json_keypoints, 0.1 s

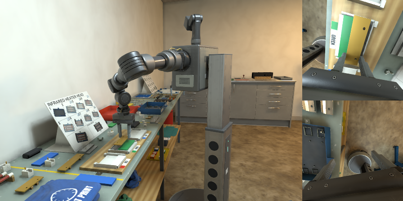R 412 -443 147, 0 0 -100, -75 -66 0, 110. L 239 514 68, 0 0 -100, 94 35 0, 39. Base. Camera -498 1322 461, 56 -81 -18, -83 -56 -2
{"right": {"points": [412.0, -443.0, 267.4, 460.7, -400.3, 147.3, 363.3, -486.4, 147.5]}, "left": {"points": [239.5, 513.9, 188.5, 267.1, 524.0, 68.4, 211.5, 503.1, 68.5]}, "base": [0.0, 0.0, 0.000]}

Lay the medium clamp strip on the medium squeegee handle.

{"right": {"points": [411.1, -443.1, 267.7, 459.9, -400.3, 147.7, 362.5, -486.5, 147.8]}, "left": {"points": [238.8, 514.0, 188.8, 262.2, 522.4, 68.8, 215.4, 504.8, 68.8]}}
